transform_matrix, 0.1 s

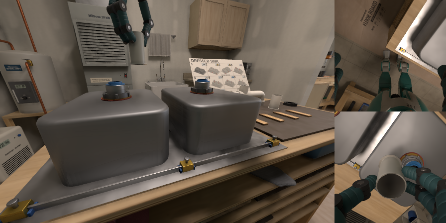R 455 -248 273, 0 0 -100, -22 98 0, 31, tips 0 -25 145, 12 23 147, -12 23 147. L 468 71 350, 0 0 -100, 0 -100 0, 126, tips 0 75 145, 12 -74 147, -12 -74 147. Base. Head -46 20. Camera 172 -67 197, 65 -67 -34, -72 -70 0
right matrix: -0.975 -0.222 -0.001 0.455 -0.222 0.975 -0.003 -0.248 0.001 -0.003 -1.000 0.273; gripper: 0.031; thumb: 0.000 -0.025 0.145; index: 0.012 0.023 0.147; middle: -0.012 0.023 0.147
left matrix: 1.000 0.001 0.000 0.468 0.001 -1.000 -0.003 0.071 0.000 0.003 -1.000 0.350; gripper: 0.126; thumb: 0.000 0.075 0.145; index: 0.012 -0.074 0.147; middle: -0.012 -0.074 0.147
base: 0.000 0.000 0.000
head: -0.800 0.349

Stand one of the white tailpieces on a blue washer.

right matrix: -0.975 -0.222 0.003 0.475 -0.222 0.975 0.001 -0.206 -0.003 0.000 -1.000 0.270; gripper: 0.016; thumb: 0.000 -0.019 0.144; index: 0.012 0.019 0.146; middle: -0.012 0.019 0.146
left matrix: 1.000 0.001 -0.001 0.468 0.001 -1.000 -0.004 0.071 -0.001 0.004 -1.000 0.349
